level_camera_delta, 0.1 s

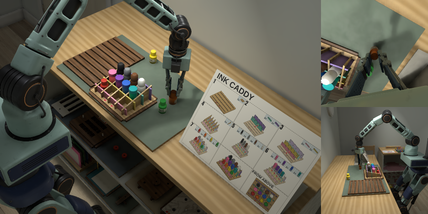R 101 1031 1105, 0 100 0, 99 0 -12, 22. Base. Camera 1910, 4 71 70, 100 -5 0

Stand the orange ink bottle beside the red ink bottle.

R500491500500500500479 B500500500
